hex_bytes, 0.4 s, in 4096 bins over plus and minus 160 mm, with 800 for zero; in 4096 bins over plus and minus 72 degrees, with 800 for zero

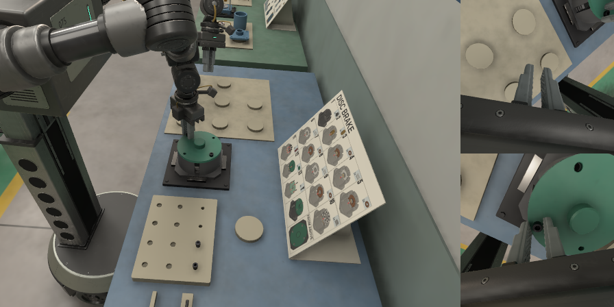R -93 675 776, 0 100 0, 68 0 -73, 19. L -42 583 1026, -2 90 -44, -74 -31 -60, 12. Base. Camera 769, 4 70 71, 100 -6 0

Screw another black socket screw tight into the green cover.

7FE7FD7FA803807268D4B800800800800800800E37800800800
